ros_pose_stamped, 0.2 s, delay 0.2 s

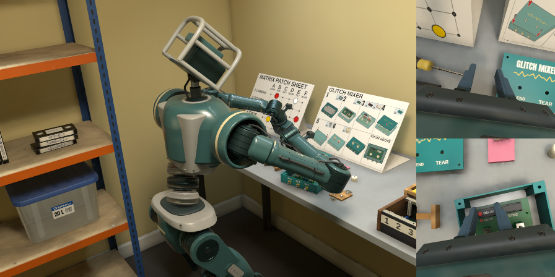R 451 -81 43, 47 11 -88, 20 -98 -2, 35. L 605 179 61, 50 10 -86, 1 -99 -11, 40. Base. Camera -654 -1226 828, 47 80 -37, 84 -53 -9
right_pose: {position: {x: 0.4509, y: -0.0814, z: 0.0430}, orientation: {x: -0.964, y: -0.097, z: -0.246, w: 0.035}}
right_gripper: {position: 0.0348}
left_pose: {position: {x: 0.6049, y: 0.1788, z: 0.0606}, orientation: {x: -0.964, y: 0.010, z: -0.260, w: 0.055}}
left_gripper: {position: 0.0397}
base: {forward: 0.0000, left: 0.0000, turn_left: 0.000}

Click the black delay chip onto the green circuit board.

right_pose: {position: {x: 0.4513, y: -0.0825, z: 0.0350}, orientation: {x: -0.964, y: -0.089, z: -0.247, w: 0.032}}
right_gripper: {position: 0.0002}
left_pose: {position: {x: 0.6049, y: 0.1787, z: 0.0606}, orientation: {x: -0.964, y: 0.010, z: -0.260, w: 0.055}}
base: {forward: -0.0001, left: 0.0001, turn_left: 0.000}
